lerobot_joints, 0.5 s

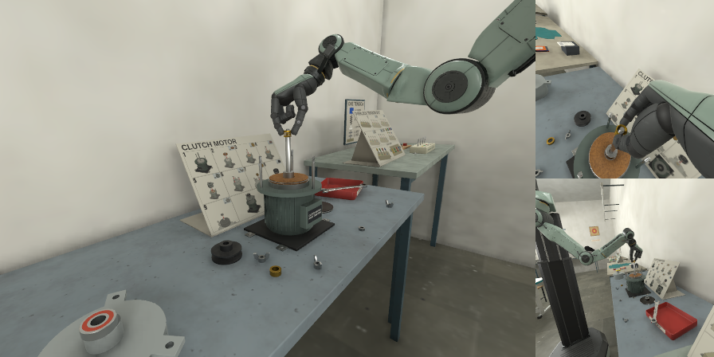R joints -62 37 82 37 -97 -22, 239 621 299, -33 -7 -94, -21 98 0, 9, tips 20 35 148, 21 72 150, 9 55 76, -13 51 67. Torso joints 705. Base. Camera -434 366 337, 88 42 -24, 42 -91 -4
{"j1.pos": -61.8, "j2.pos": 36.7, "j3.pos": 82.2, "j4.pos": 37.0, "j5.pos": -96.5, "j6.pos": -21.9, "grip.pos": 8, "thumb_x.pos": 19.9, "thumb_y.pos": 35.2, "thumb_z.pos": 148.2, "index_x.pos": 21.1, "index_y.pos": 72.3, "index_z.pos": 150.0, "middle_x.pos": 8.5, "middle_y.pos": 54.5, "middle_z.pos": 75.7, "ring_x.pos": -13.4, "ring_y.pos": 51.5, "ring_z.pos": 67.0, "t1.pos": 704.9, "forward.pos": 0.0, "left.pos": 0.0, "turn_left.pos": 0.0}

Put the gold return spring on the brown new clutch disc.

{"j1.pos": -61.7, "j2.pos": 33.9, "j3.pos": 77.3, "j4.pos": 36.7, "j5.pos": -90.4, "j6.pos": -26.5, "grip.pos": 0, "thumb_x.pos": 20.4, "thumb_y.pos": 45.0, "thumb_z.pos": 146.2, "index_x.pos": 22.9, "index_y.pos": 62.9, "index_z.pos": 147.2, "middle_x.pos": 8.5, "middle_y.pos": 53.6, "middle_z.pos": 76.3, "ring_x.pos": -13.4, "ring_y.pos": 50.6, "ring_z.pos": 67.6, "t1.pos": 704.9, "forward.pos": 0.0, "left.pos": 0.0, "turn_left.pos": 0.0}
